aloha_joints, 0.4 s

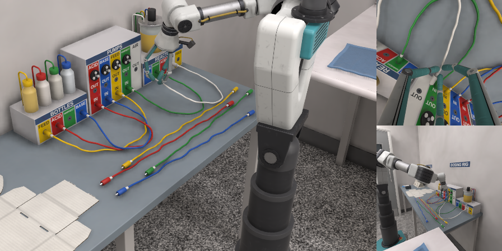R joints 50 65 -68 111 57 -74 -40, 567 -374 871, 24 -4 -97, 5 100 -3, 11, tips 0 -5 200, 11 8 201, -13 10 198. Torso joints 427. Base. Camera -275 1092 1795, 37 -75 -55, -89 -46 3
[0.880, 1.128, -1.188, 1.941, 0.994, -1.296, -0.698, 0.06, 0.000, -0.005, 0.200, 0.011, 0.008, 0.201, -0.013, 0.010, 0.198, 0.427, 0.000, 0.000, 0.000]

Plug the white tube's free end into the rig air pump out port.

[0.901, 1.083, -1.203, 1.836, 0.978, -1.253, -0.664, 0.00, 0.000, 0.002, 0.197, 0.000, 0.000, 0.196, -0.012, 0.006, 0.197, 0.427, 0.000, 0.000, 0.000]
